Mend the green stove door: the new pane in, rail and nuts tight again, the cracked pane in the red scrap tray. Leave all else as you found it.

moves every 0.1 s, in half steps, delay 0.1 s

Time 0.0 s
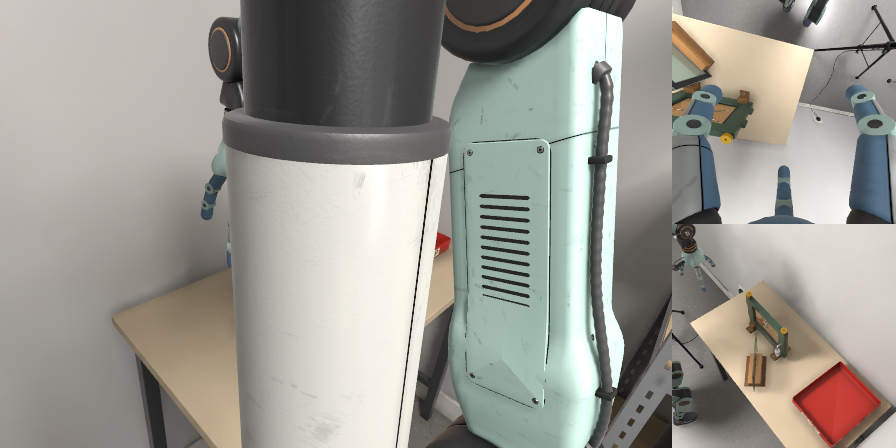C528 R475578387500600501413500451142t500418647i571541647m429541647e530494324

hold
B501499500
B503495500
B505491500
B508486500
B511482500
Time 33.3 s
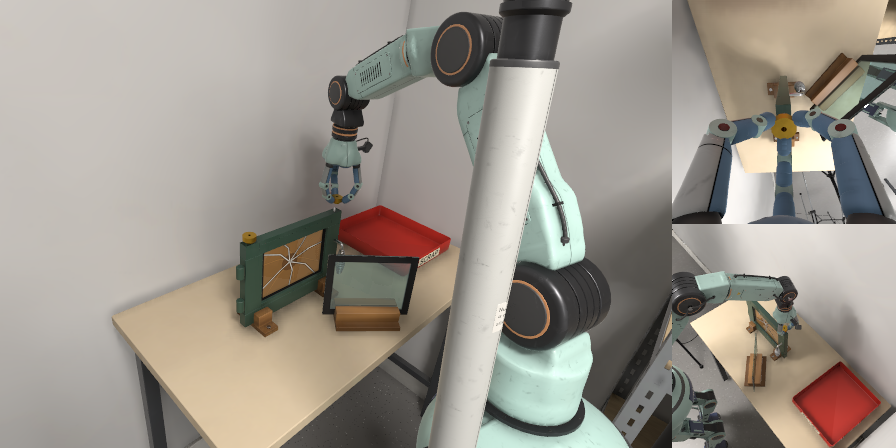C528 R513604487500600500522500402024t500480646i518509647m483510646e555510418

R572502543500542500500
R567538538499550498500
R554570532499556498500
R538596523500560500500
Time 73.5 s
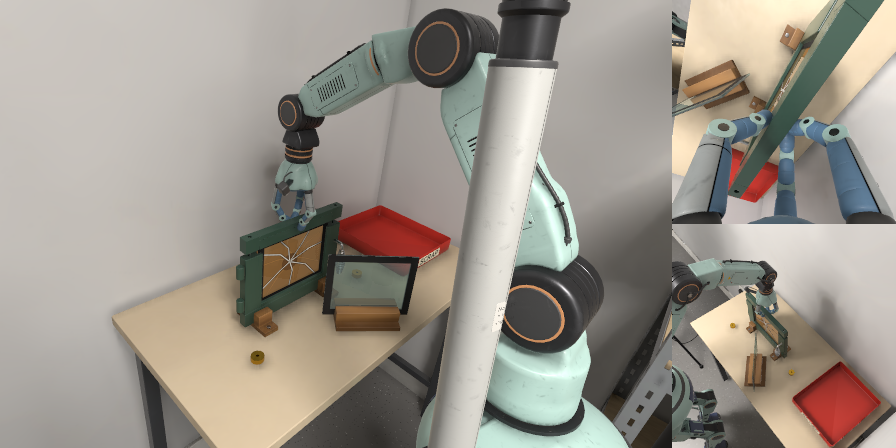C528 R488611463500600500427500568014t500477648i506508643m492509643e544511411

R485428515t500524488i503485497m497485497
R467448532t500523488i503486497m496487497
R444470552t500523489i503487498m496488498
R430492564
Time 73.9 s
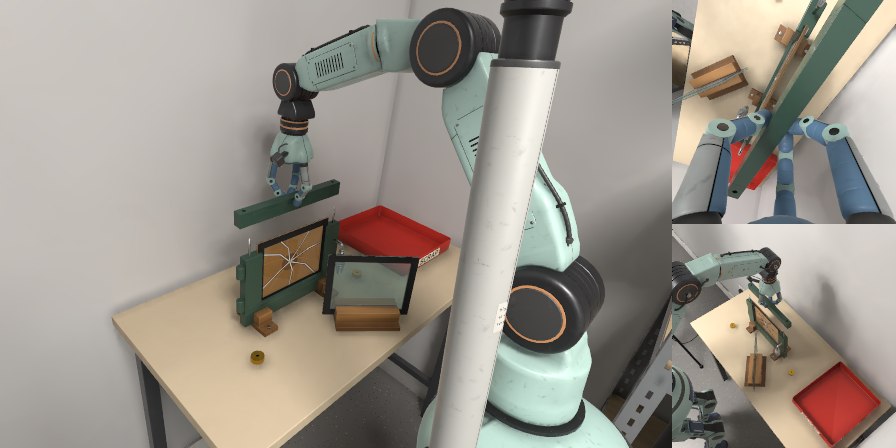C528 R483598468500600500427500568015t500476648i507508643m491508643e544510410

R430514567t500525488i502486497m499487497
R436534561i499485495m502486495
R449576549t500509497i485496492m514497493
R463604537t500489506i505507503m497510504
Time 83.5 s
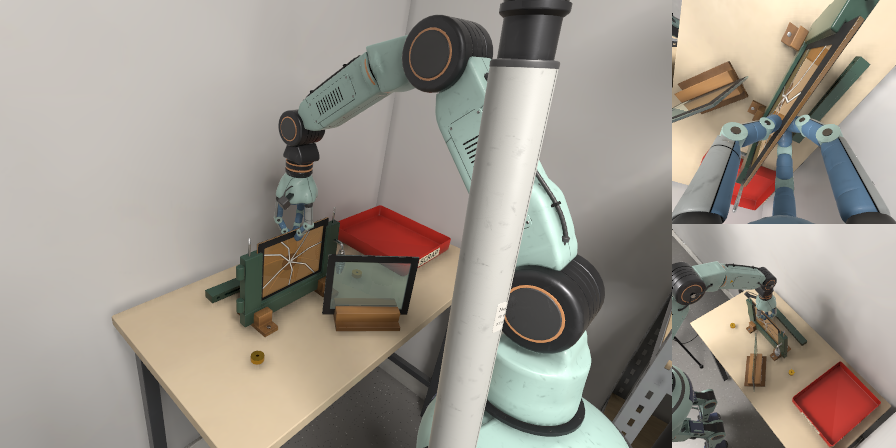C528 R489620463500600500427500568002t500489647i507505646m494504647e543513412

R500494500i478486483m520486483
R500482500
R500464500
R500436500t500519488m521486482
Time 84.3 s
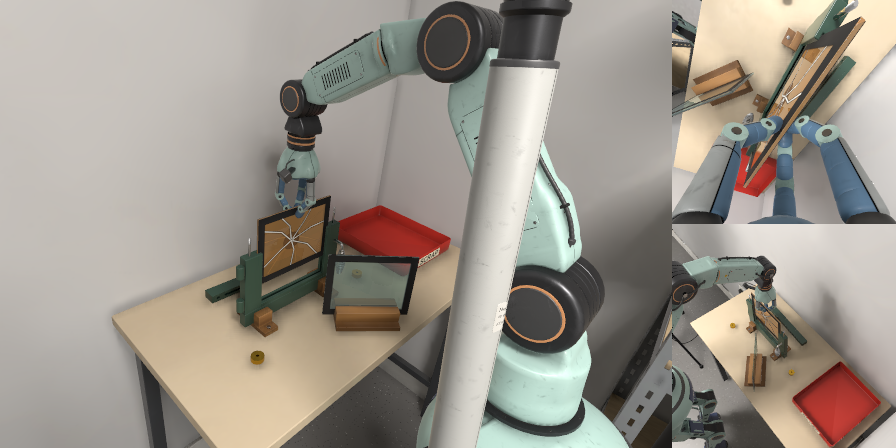C528 R489603463500600500427500568000t500490646i506504646m495504646e547508408

R498412501
R500414500
R497422504
R489446517
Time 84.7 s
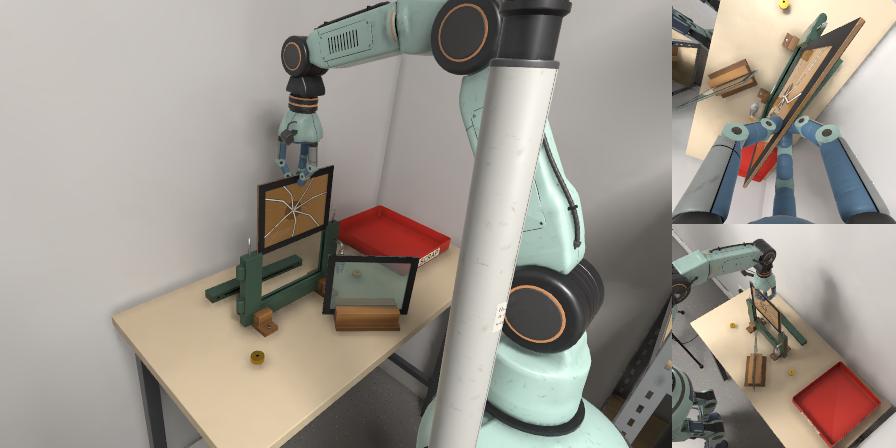C528 R489584463500600500427500568000t500490646i506504646m495504646e550504405

R479472537
R471490562
R474500581503498501500
R499506590506498506500
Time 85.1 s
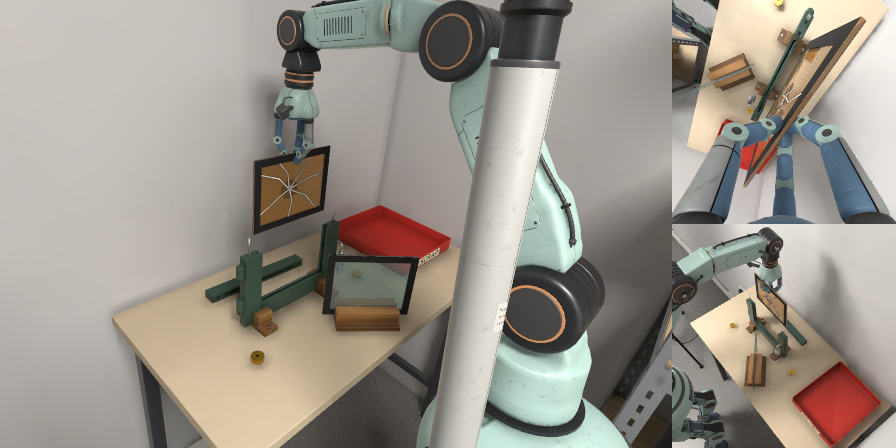C528 R485576471500600499427500568000t500490646i506504646m495504646e546510410

R533508592509500509500
R560508583510502510500
R573510578510502510500
R574508576510500510500
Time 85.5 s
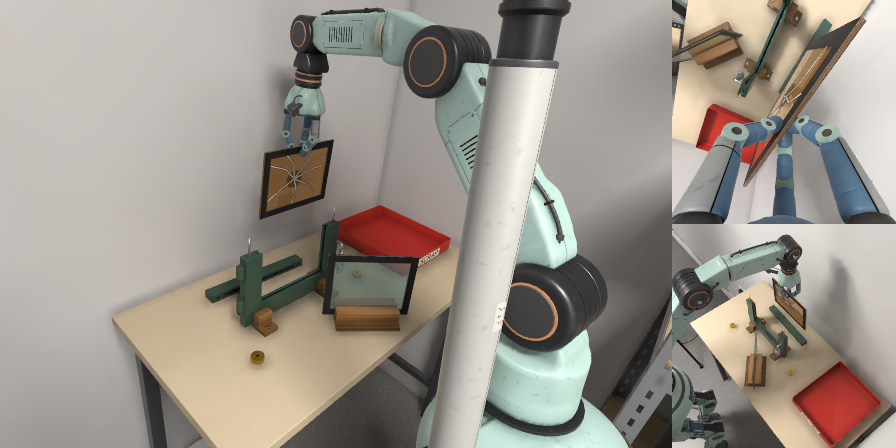C528 R490578490495600504427493568000t500490646i506504646m495504646e546516419

R574510576510500510500
R574510576512500509500
R576508575512500509500
R574508576510500510500
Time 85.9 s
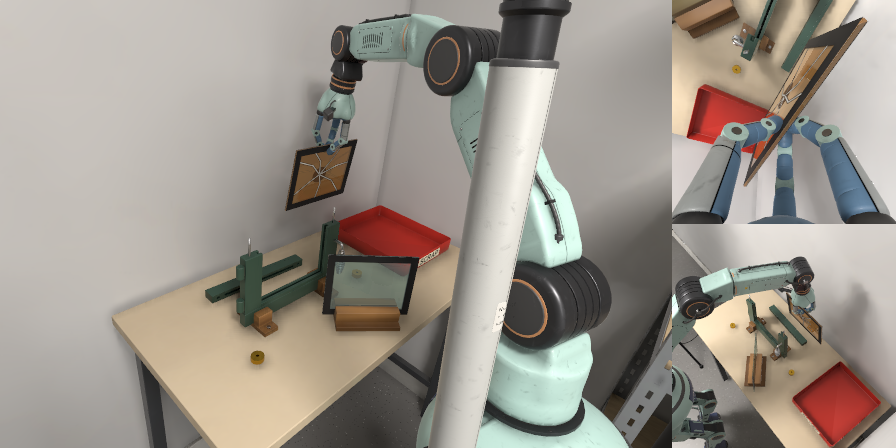C528 R506580508487598512428482567000t500490646i506504646m495504646e554515424

R574510576510502510500
R574512576510502510500
R575516573512500509500
R572524572513500511500
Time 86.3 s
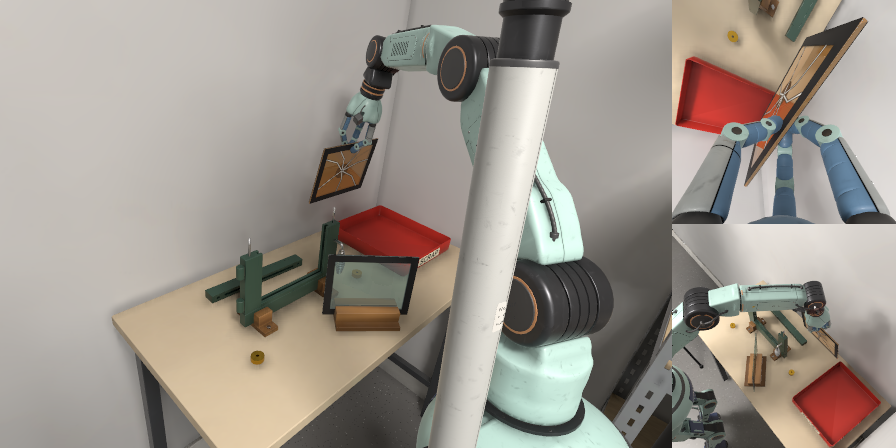C528 R521583525479596519430472566000t500490646i506504646m495504646e561519431

R572530572514500513500
R570538569514500513500
R566548564515502515500
R563558559516502516500
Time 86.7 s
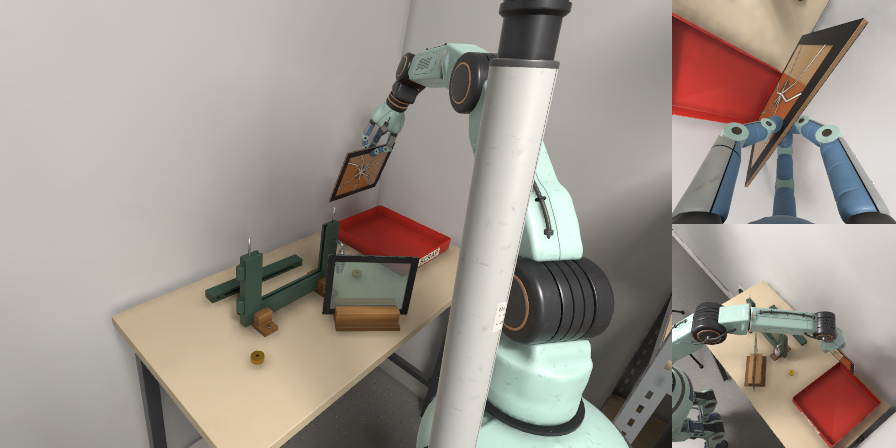C528 R537590541471592527433460562000t500490646i506504646m495504646e569525439

R561566556516500516500
R556572551516500516500
R549578546516502516500
R542580538516502516500
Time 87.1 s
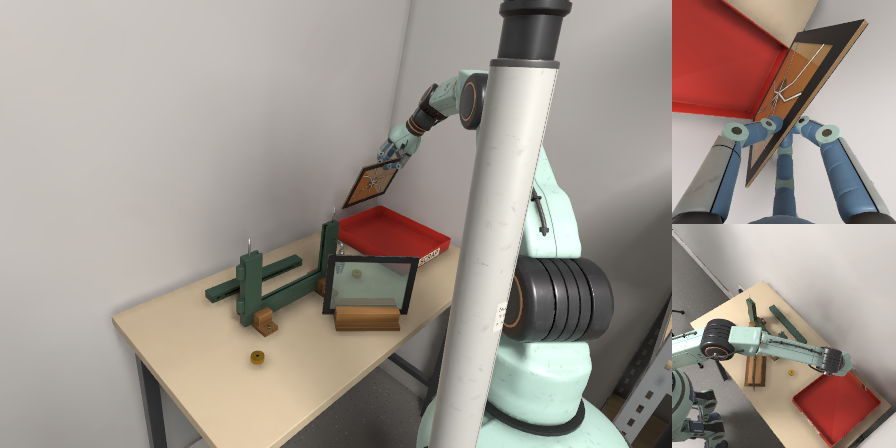C528 R550604554460584537439446558000t500490646i506505646m495505646e578534447

R533570530515500515500
R521550518510500510500
R511528508507500505500
R503510501504500503500
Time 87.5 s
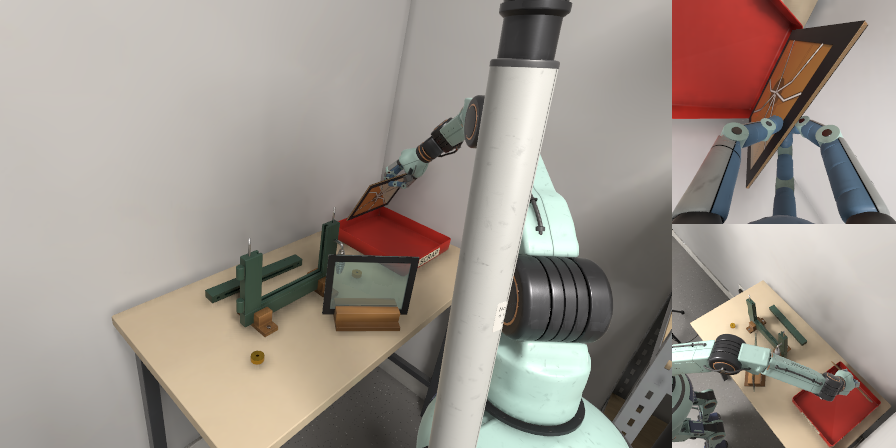C528 R557619562452576545445435552000t500490646i506505646m495505646e583543452

R500500500
hold
hold
R499510498
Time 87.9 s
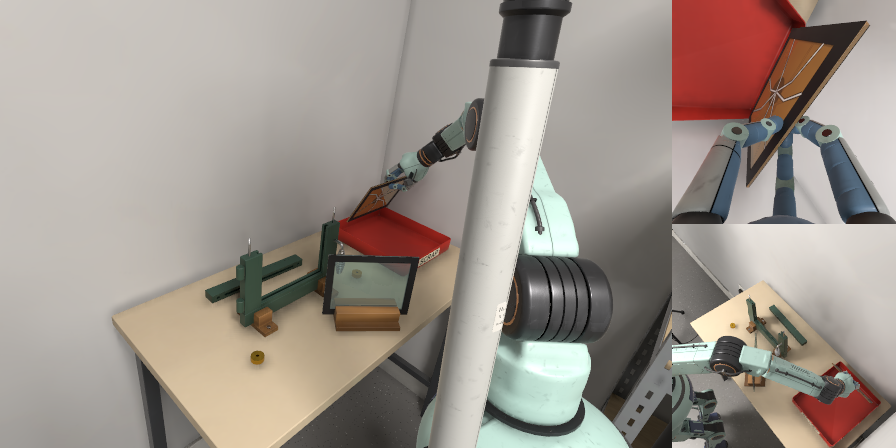C528 R557621562452575546446433551000t500490646i506505646m495505646e584544453

R499524498
R499540498
R501550497
R508552493
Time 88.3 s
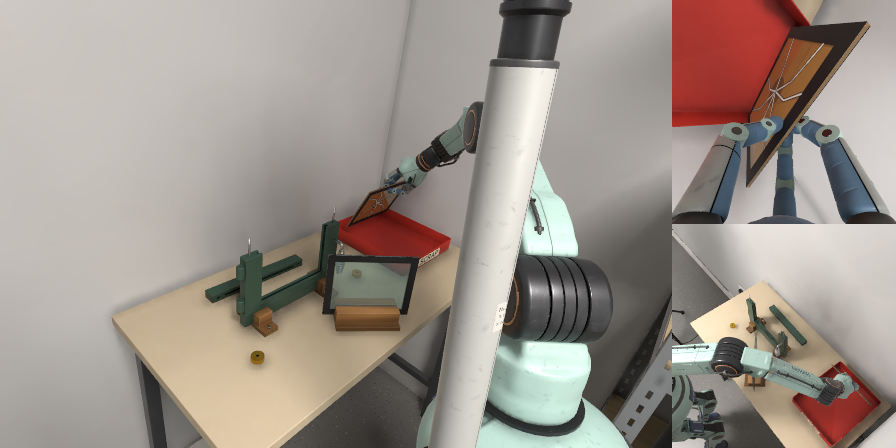C528 R557626562452575546446434551000t500490646i506505646m495505646e584547454

R517550486
R525542475
R531534469
R533536468
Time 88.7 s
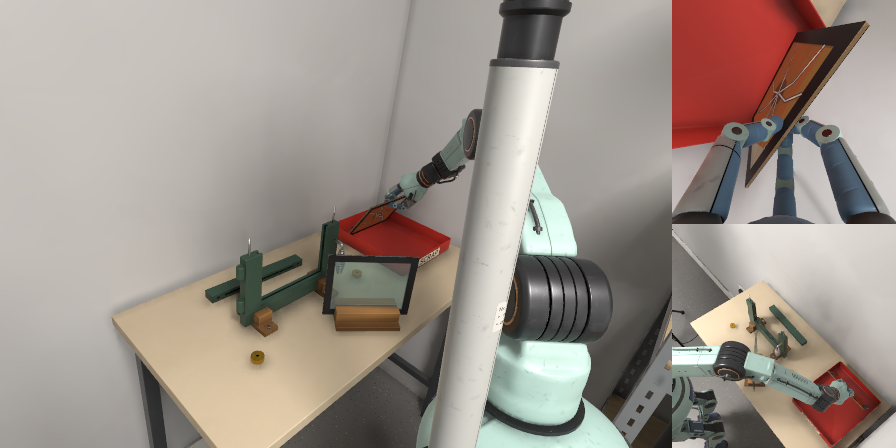C528 R560637559451575546446433551000t500490646i505505646m495505646e585549455

R530540472
R527544474
R525548475t500520488
R522552478
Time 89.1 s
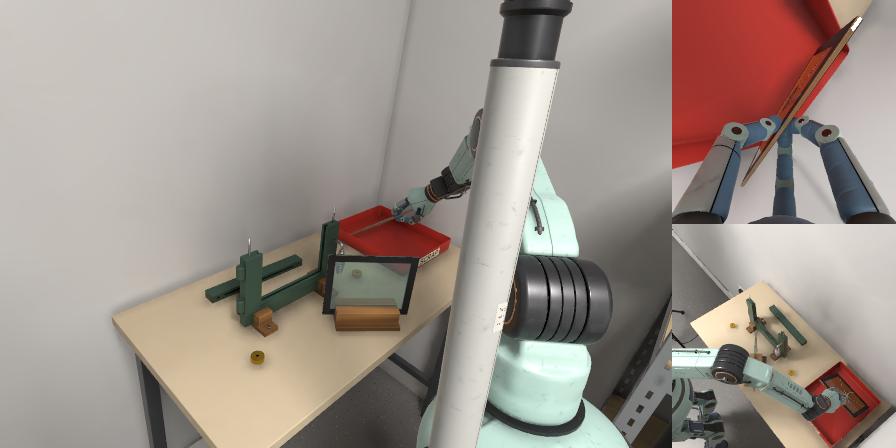C528 R567646553451574546446433551000t500489647i505504646m495504646e588549455

R519554480
R513546486
R510538490
R507534492m521486483
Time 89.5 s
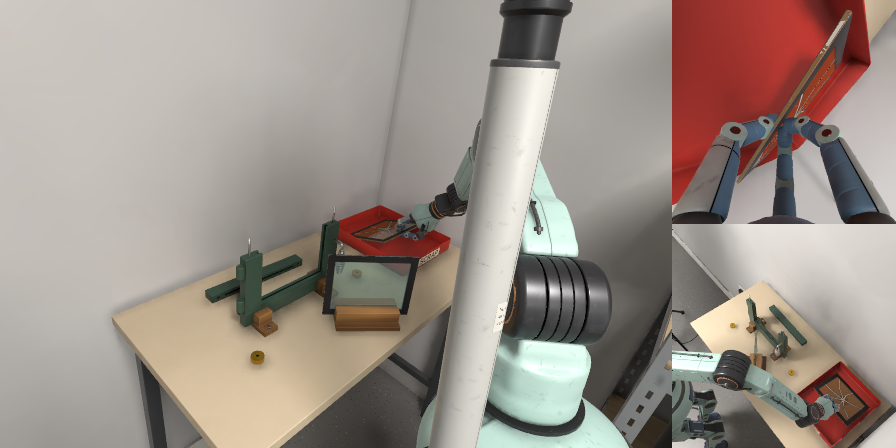C528 R571657549451574546446432551002t500486649i505504645m495504645e591554456

R505532493
R503530494
R501524497i479486484m521486484
R497518499492500493500t500522488i486490489m515490489
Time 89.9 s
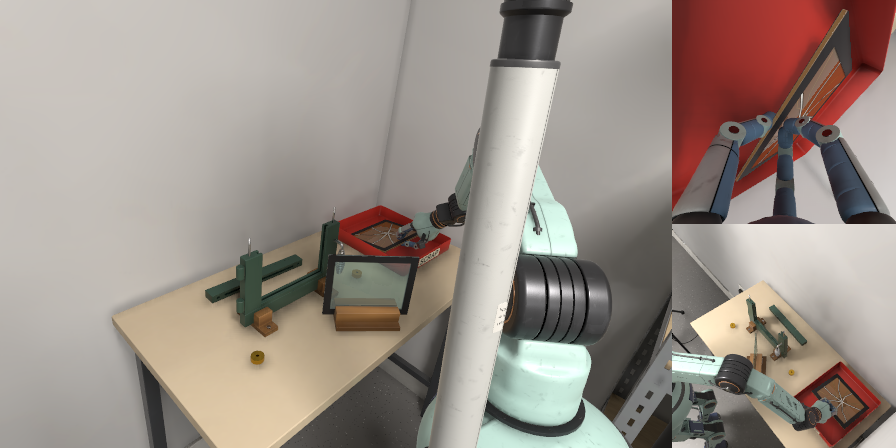C528 R573663548450573547447431550005t500483650i505505645m495505645e592558457

R496510500489500488500t500511493i498497497m502497497
R494506501488500486500t500501496i510503501m490503501
R492504502486500487500t500502497i509502502m491502502
R493502504486500487500t500497497i515504503m485504503
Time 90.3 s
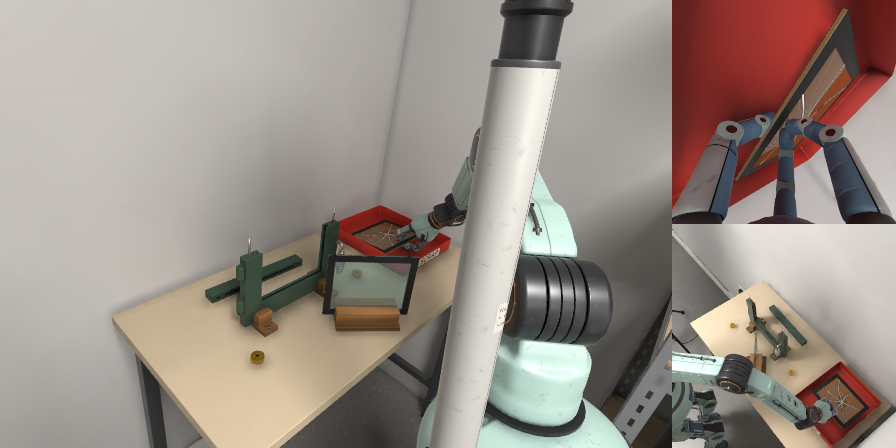C528 R573665548454577544444436553009t500482648i506507644m494507644e591559458

R493500504489500488500t500497498i516504503m484504503
R493500504489500488500t500495498i518504503m482504503
R495498503489500488500t500493498i516504501m484504501
R495498503490500490500t500493499i513503500m487503500
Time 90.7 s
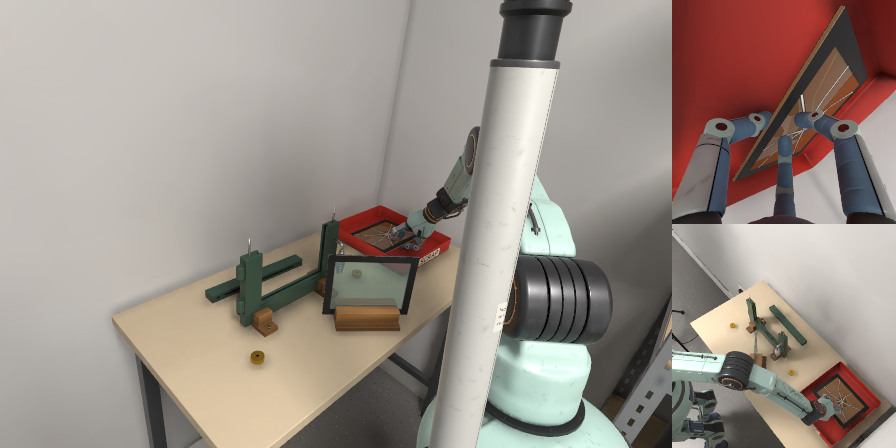C528 R571665549460583538439445557031t500477646i521513647m480513646e588559458

R493498504490500490500t500491500i511503500m489503500
R494498506491500491500i499501500m501501500
R496498505491500491500t500491501i497501500m503501500
R496500505491500491500t500492502i495500500m505500500
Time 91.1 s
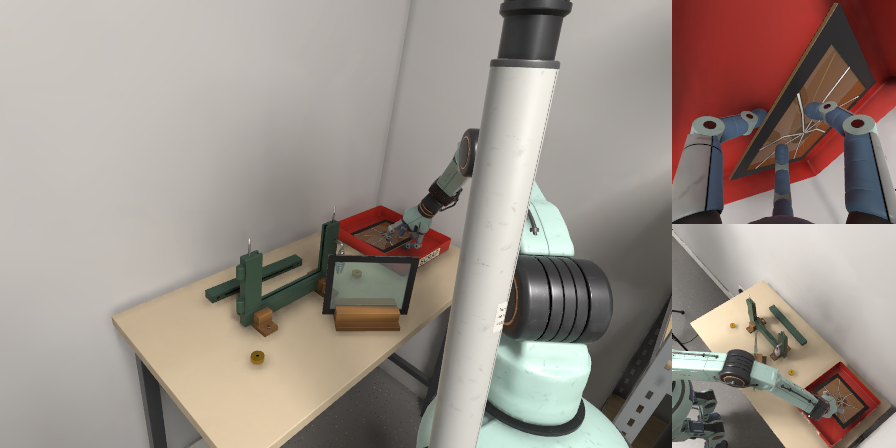C528 R570665549466589532436454561053t500470645i533516647m467516647e586561458

R496500505492500490500t500490502i500502500m500502500
R496502505492500490500
R496502505491500491500
hold
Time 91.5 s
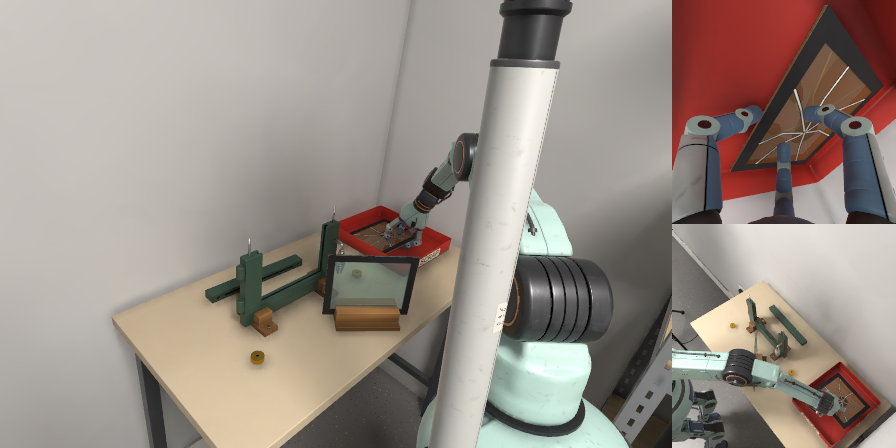C528 R570664550473593526433462564055t500463646i530517647m470517647e583564459

R498504501499500498500
Rt500497501
Rt500498501
R500502500
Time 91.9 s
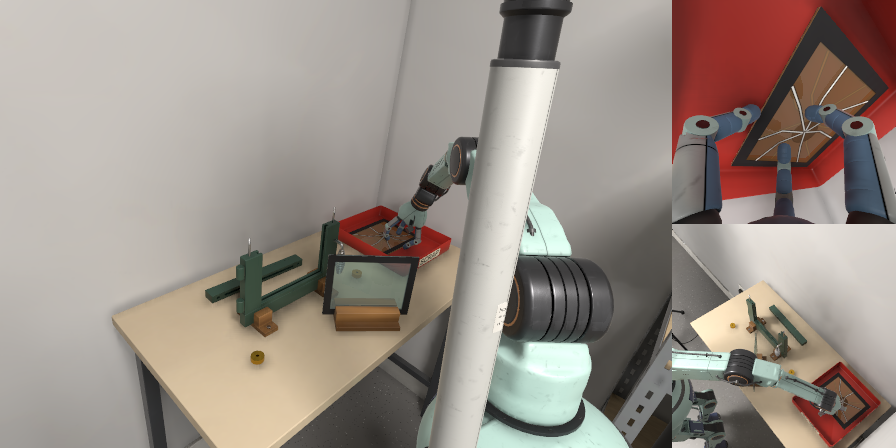C528 R570664551476594523432466565057t500461646i531518647m469518647e583565459

R500492500500502500500t500499501
R500476500498504501500t500503501i495497500m505497500
R498448501496506500500t500512500
R499426498495508498500i495497500
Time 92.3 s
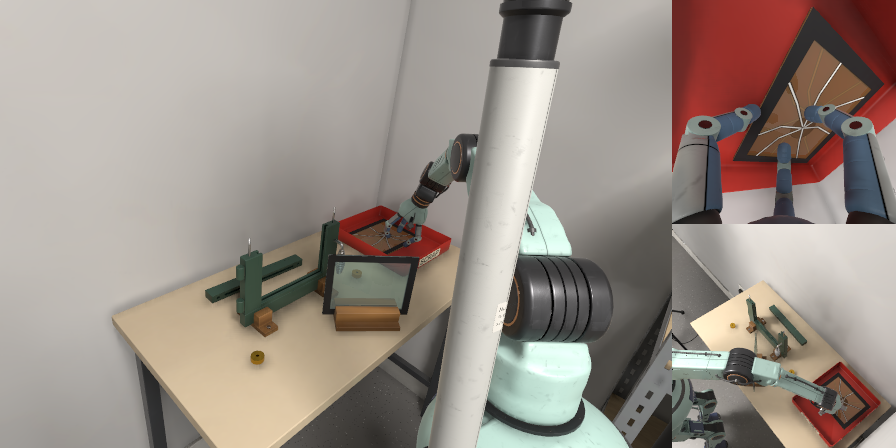C528 R570661550476594523433467567053t500463647i529517647m471517647e582564459

R496408493492512498500i496497500m504497500
R493400488490514499500t500503499i495497499m505497499
R488400475490516499500t500508497i488493496m512493496
R484402459489518497500t500501500i499500500m501500500
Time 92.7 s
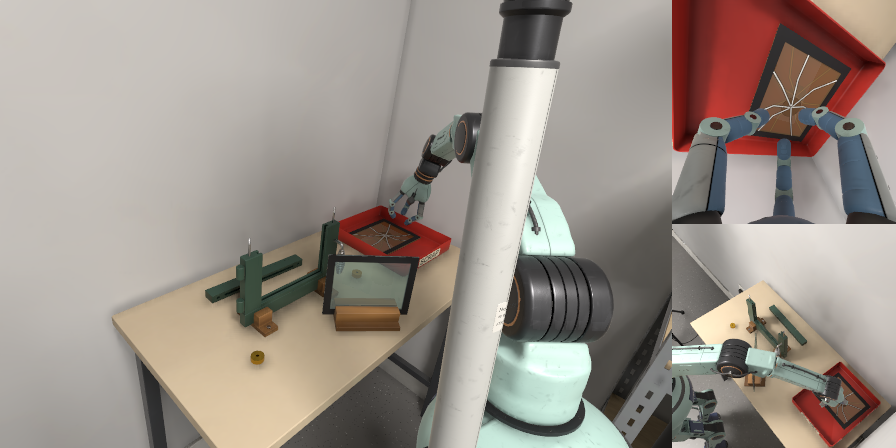C528 R569640548479596519440472575037t500473646i523513647m477513646e581552456

R478412439488518495500
R471426423488520495500m495503502
R464444406488520495500
R460462394488518495500t500499500
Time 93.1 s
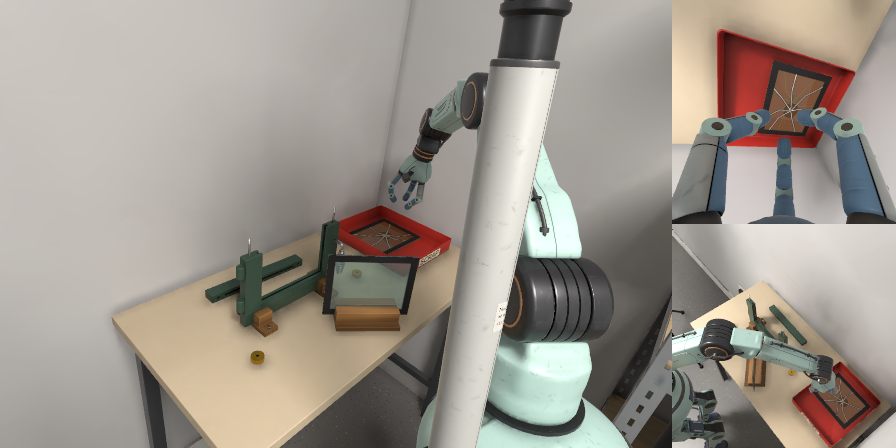C528 R563622533485598515451479585036t500474647i522513647m477513647e577532446

R457478386488518495500
R458492384490518494500
R457498382490516494500
R454500381490516494500
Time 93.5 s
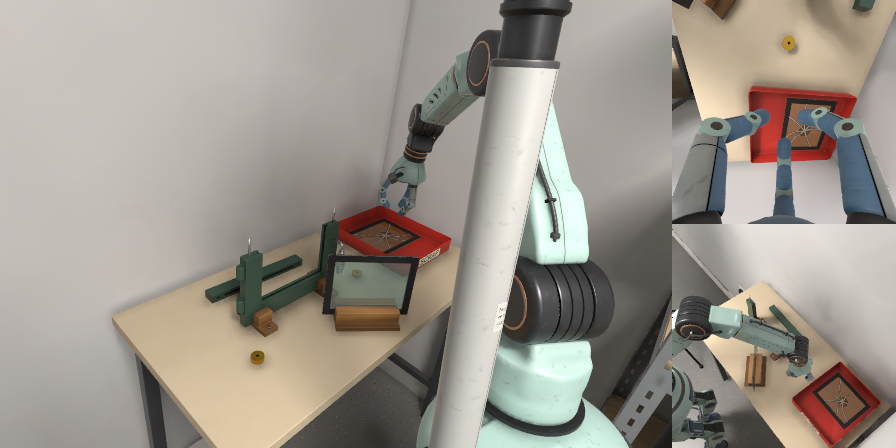C528 R555618508491599510463487592037t500473647i523513647m477514647e572515430

R454500381491516496500
R455500383491516496500
R457502382490516494500
R456502385490516494500
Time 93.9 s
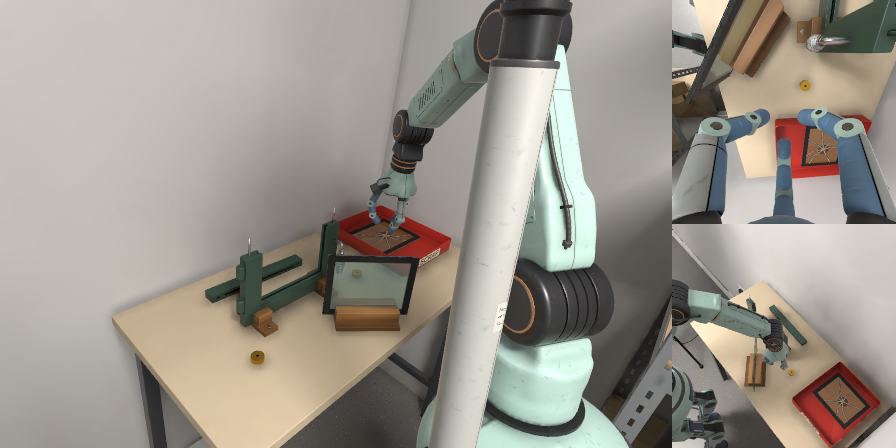C528 R545618481495600505474494596038t500473647i523513647m477514647e568504414

R461502398493514495500
R468504415494512497500
R478506439495510498500
R485504465496506497500
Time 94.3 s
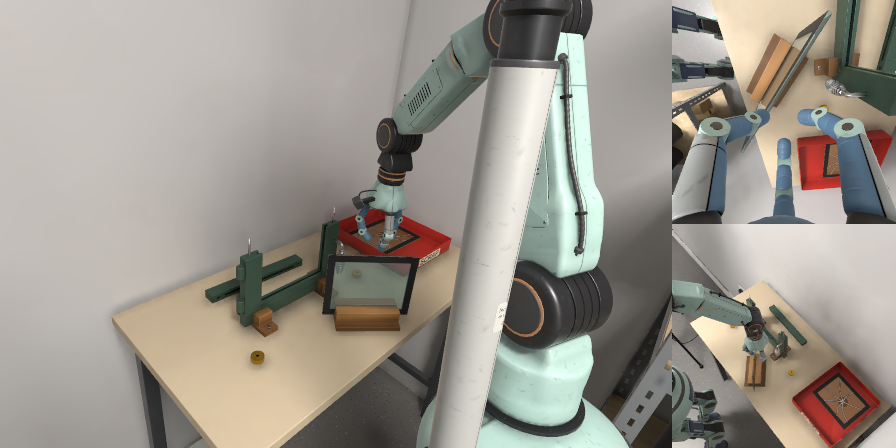C528 R538619460499600501484498599038t500473647i523513647m477514647e567499403

R494502485
R497502495
hold
hold
hold
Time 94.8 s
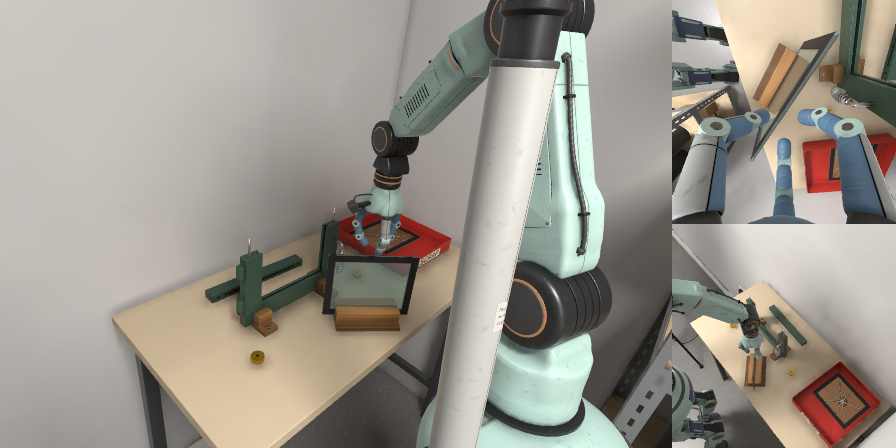C528 R537619457500600500486500599038t500473647i523513647m477514647e566498401

R500510500t500503499i496497499m504497499
R499522498t500510497i488493495m512493495
R499534498t500505499i494496498m506496498
R499540498500502500500t500511496i486492494m513492494
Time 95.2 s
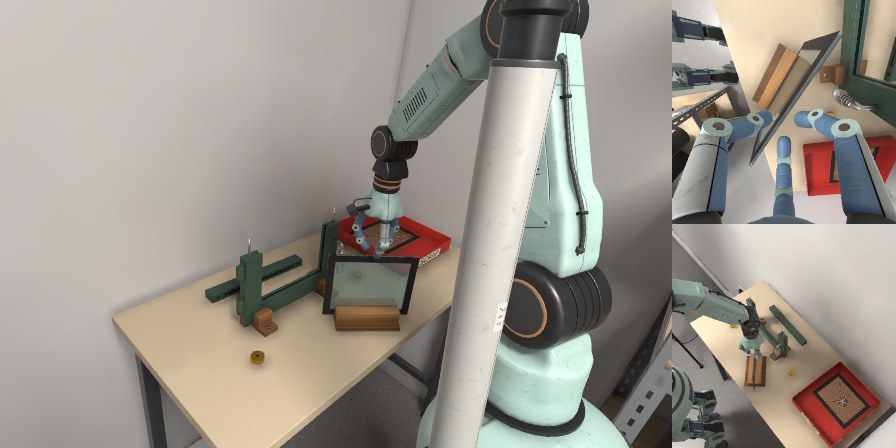C528 R537623457500600500486500599023t500479645i516509644m483510644e565499403

R500534500t500501502i501500503m499500503
R500524500i501501503m499501503
R500512500t500499503i502501504m498502504
Rt500503501i498499501m502499501
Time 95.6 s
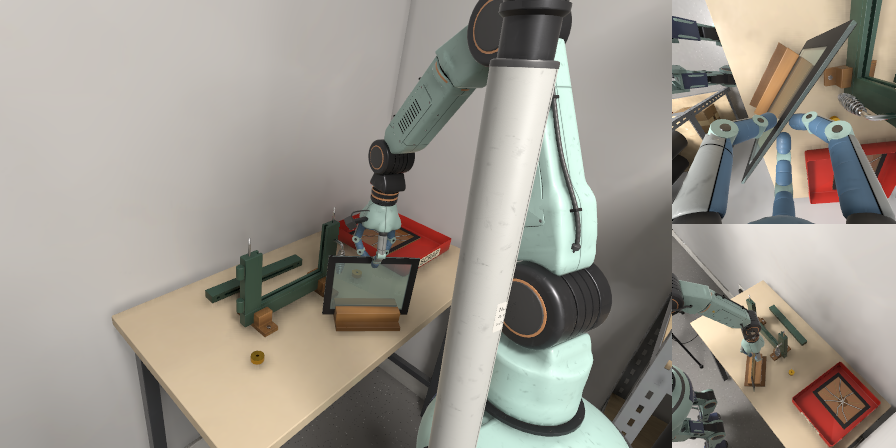C528 R537629457500600500487500599018t500481646i514508646m486508646e563501407

Rt500505500i496498500m504498500
Rt500501500i495497500m504497500
Rm504498500
Ri496497500m504498500
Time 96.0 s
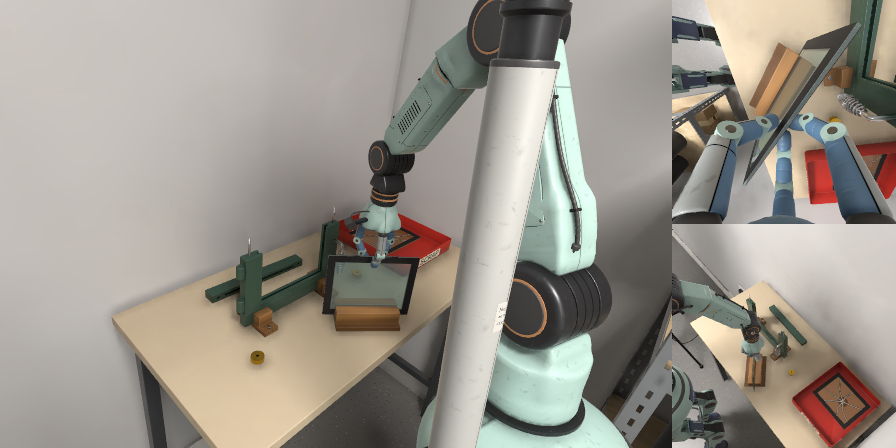C528 R537629457500600500487500599011t500485647i510506647m489506647e563501407

Ri495497500m504497500
Ri495497500m504497500
Rm504497500
Rt500514494i484491489m516491490
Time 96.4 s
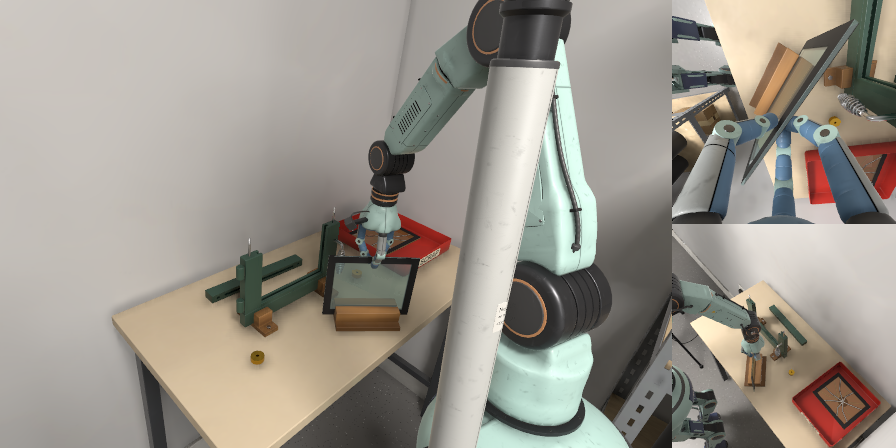C528 R537629457500600500487500599005t500483647i506503648m492504647e563501407

Rt500530482i466481467m534481468
Rt500540467i457476442m543477443
Rt500539466i457476440m543477441
Rt500538467m542477442
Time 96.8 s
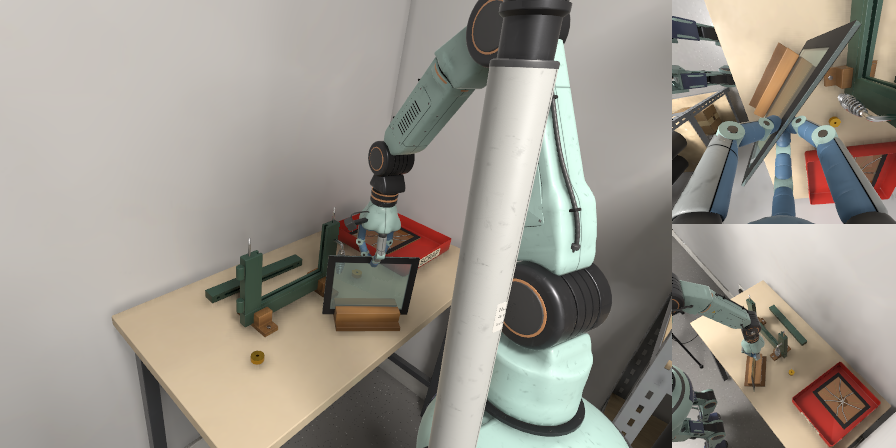C528 R537630457500600500487500599000t500489645i504502646m495502646e563501407

R500494500t500537468
R500484500m542476443
R500468500
R500446500
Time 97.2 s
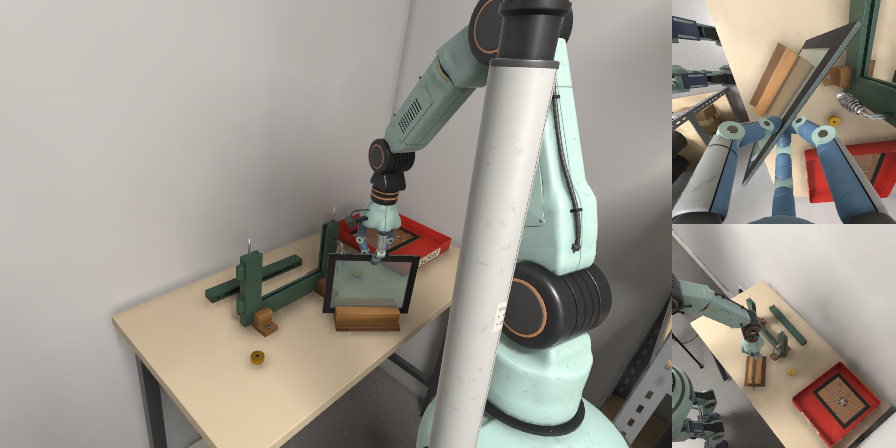C528 R537628457500600500487500599000t500489645i504502646m495502646e563501406

R499428498498498501500
R493416492498488501500
R489414488500480500500
R482414485500472500500
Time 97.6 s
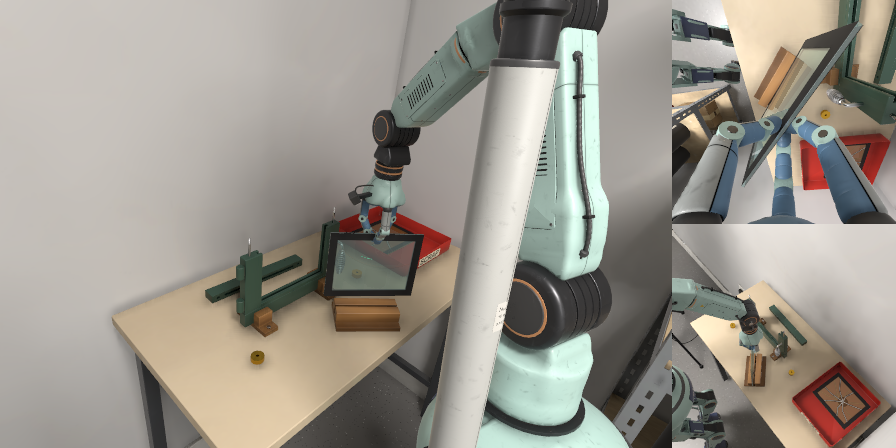C528 R536612456499600500481500598000t500489645i504502646m495502646e568496398

R476416481499468498500
R469422481499466498500
R458430482498466501500
R444436485498466501500
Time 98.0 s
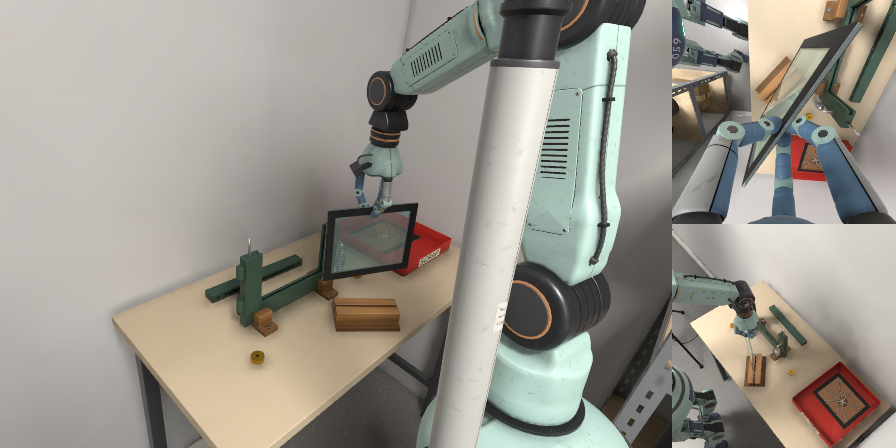C528 R530594451500600500458500591000t500489645i504502646m495502646e572493388

R432444490500466500500
R423452493500466500500
R414458498498468501500
R415466508498474501500
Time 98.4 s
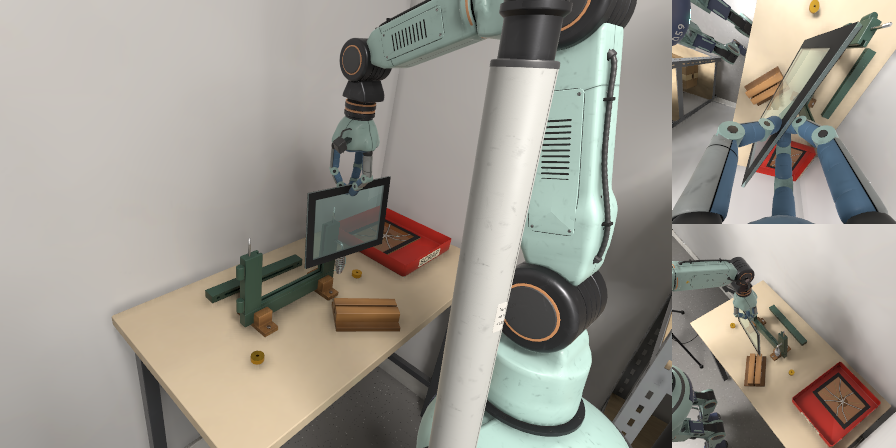C528 R514582449500600500436500576000t500489645i504502646m495502646e570493388

R424478519500480500500
R435488532500488500500
R444494540
R451498543
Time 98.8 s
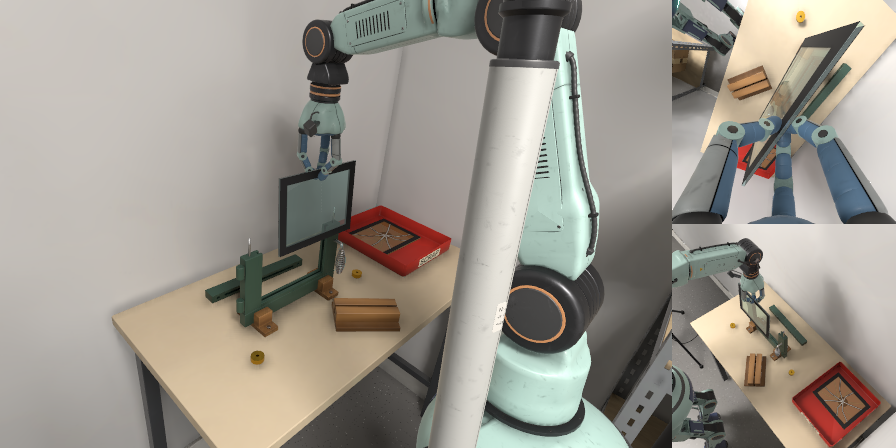C528 R498578454501600500426501568000t500489645i504502646m495502646e561497395

R458504539501500502500
R472510527
R485512515
R496506505
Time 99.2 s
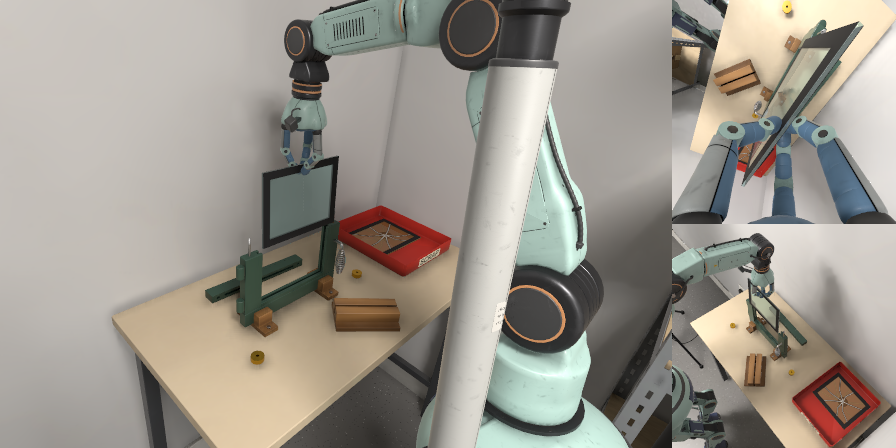C528 R490580462500600500426500568000t500489645i504502646m495502646e552503403

R498500501
hold
hold
R500498500
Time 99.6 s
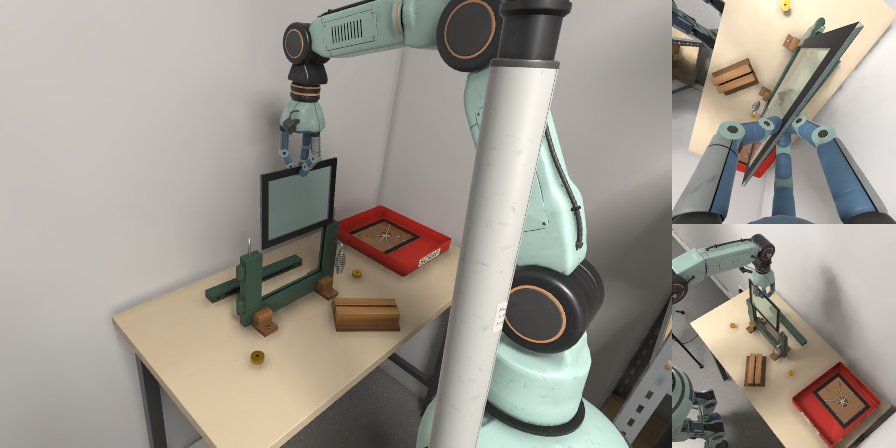C528 R489580462500600500426500568000t500489645i504502646m495502646e551504404

R497500504
R492502507500498500500
R489506509
R489510509
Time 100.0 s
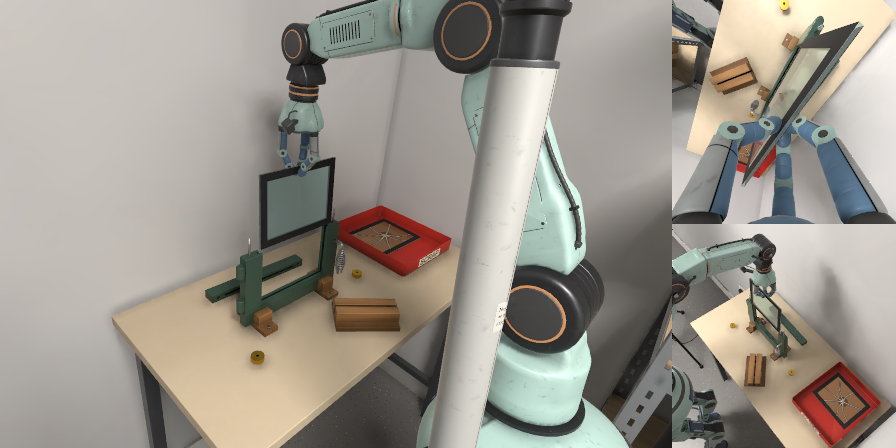C528 R488581463500600500426500567000t500489645i504502646m495502646e551504404

R492514507
R498518501
R502518499
R500512500
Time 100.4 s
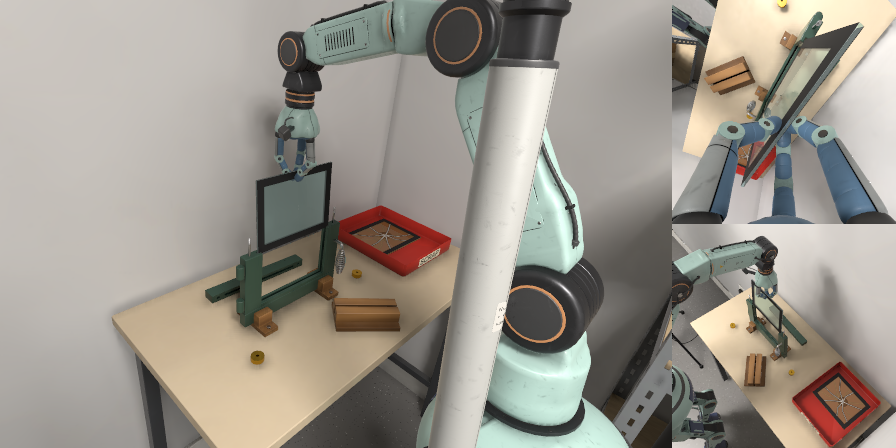C528 R487585464500600500426500567000t500489645i504502646m495502646e549506406

R500506500
hold
hold
hold
R503510498
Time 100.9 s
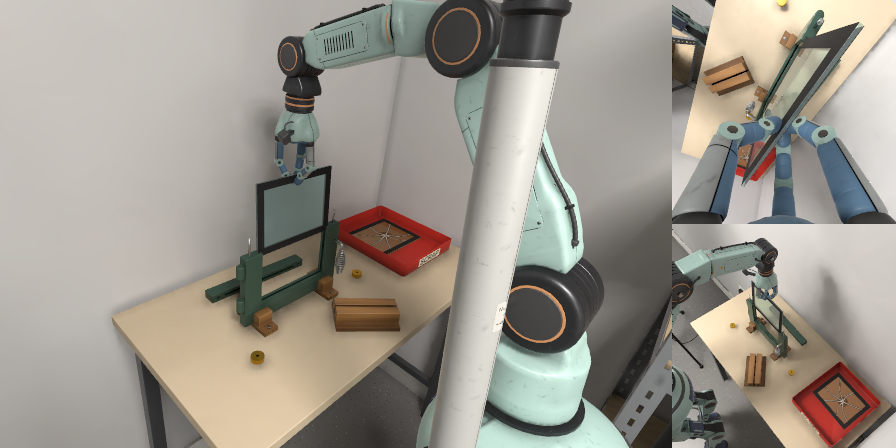C528 R487586464500600500426500567000t500489645i504502646m495502646e548506406

R508526493
R510542492
R510554492
R506566494
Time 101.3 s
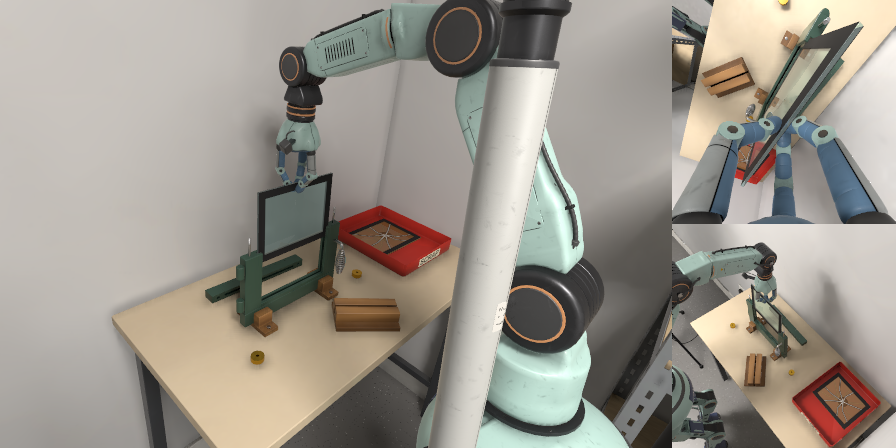C528 R488592463500600500426499567000t500489645i504502646m495502646e549506406

R503572498
R502574499
R502574499
R502558499
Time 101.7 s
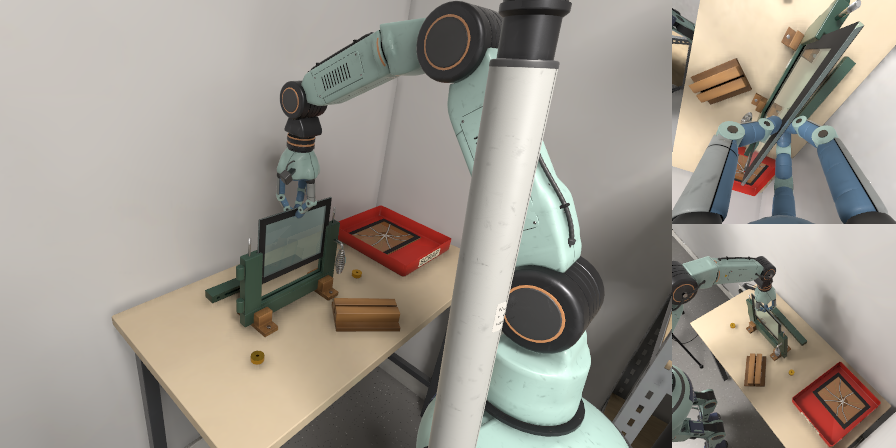C528 R489608463499600500426499567000t500489645i504502646m495502646e546509409

R502542499
R502530499
R503524501t500530478i463479459m537479460
R503512501t500511494i484491489m515491489
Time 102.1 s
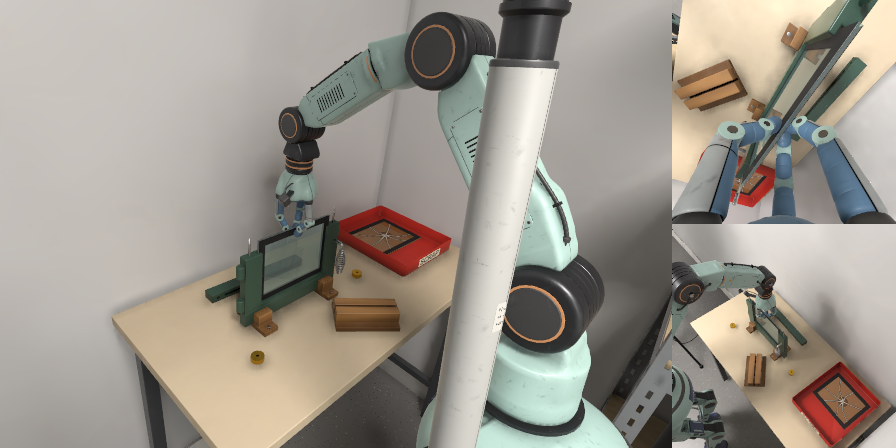C528 R489619463499600500426499567000t500489645i504502646m495502646e543512412

R503504501t500499500i501500500m499500500
Rt500497500i502501500m498501500
Rt500495500i504502500m496502500
Rt500482501i517510500m484509500
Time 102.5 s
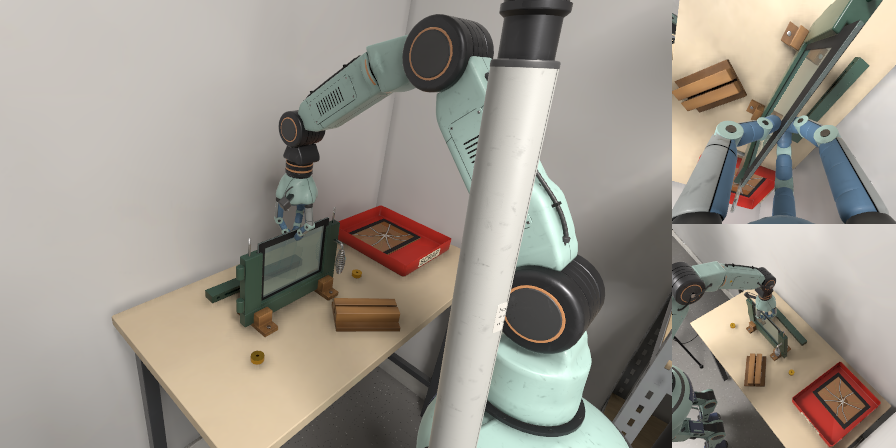C528 R489620463499600500426499567003t500487645i506504647m493504647e543513412

Rt500482501i520511499m482510500
Rt500491501i516509499m486508500
Rt500501500i506503500m494504500
Rm499501500
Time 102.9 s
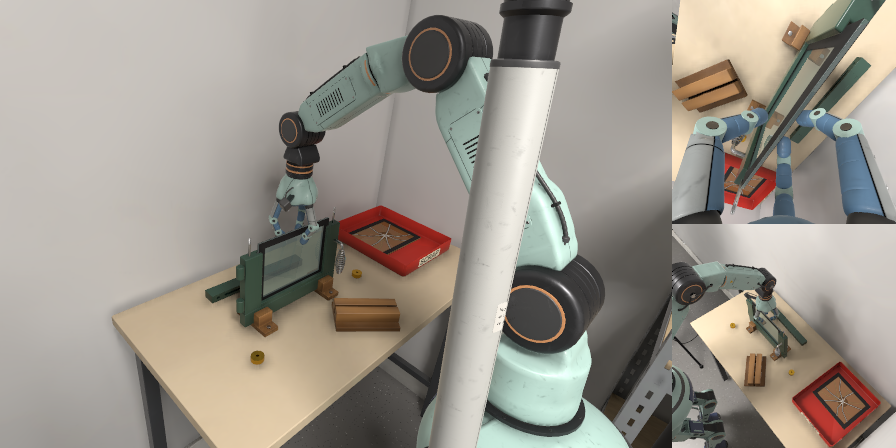C528 R489621463500600500426500567039t500470646i523514646m478513646e542513412

Rt500502500
hold
hold
hold
R500490500t500487500i511506500m489506500
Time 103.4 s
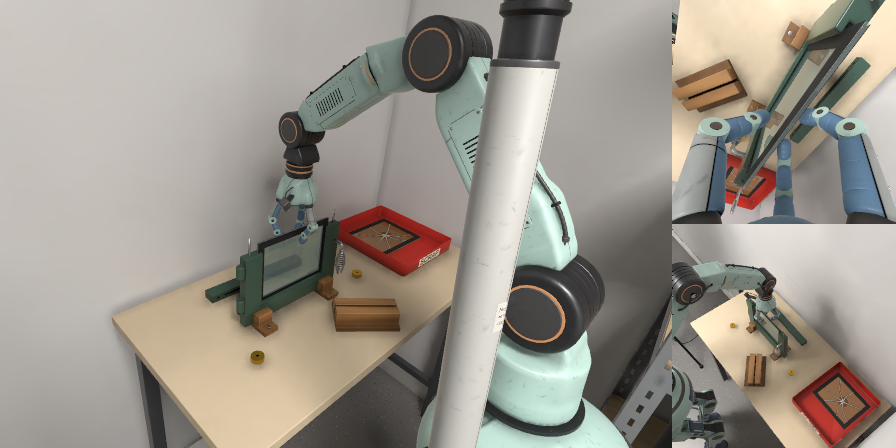C528 R489621463500600500426500567038t500473646i524514646m477514646e542513412

R500478500
R499460498
R500450500t500496500
R500458500
